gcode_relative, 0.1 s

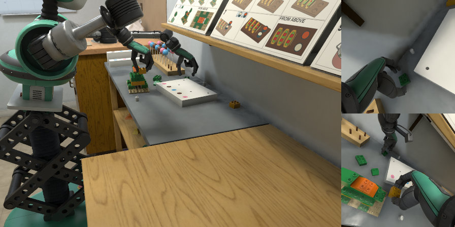R 438 13 936, 1 0 -100, 99 -14 1, 25, tips 15 25 124, 25 64 126, 7 65 125, -10 42 56, -22 42 51. L 696 108 863, 0 -1 -100, -93 36 0, 52, tips 15 -13 125, 24 -81 126, 6 -80 126, -10 -40 66, -21 -39 59. Base. Camera 162 -1233 1267, 29 87 -40, 95 -32 -1

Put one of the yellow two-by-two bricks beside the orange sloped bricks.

T1 G91 G1 X-4.2 Y6.9 Z-1.2 A0.1 B0.1 C0.3 S10.6
T2 G91 G1 X0.0 Y0.0 Z0.0 A0.0 B0.0 C0.0 S52.2
